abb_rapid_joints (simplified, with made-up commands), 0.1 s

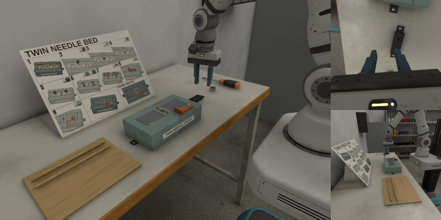R joints 8 15 126 0 39 -110, 461 -57 896, 0 1 -100, 98 20 0, 38. Torso joints 436. Base. Camera 38 640 1229, 58 -65 -49, -76 -65 -4
MoveAbsJ [8.2,15.2,125.5,0.5,39.3,-109.9], v10, fine, tool0;
g_MoveTo 38.5;
Set_torso [435.8];
Set_base [0.0,0.0,0.0];

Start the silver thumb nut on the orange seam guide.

MoveAbsJ [14.9,18.0,122.0,0.1,40.1,-120.2], v300, fine, tool0;
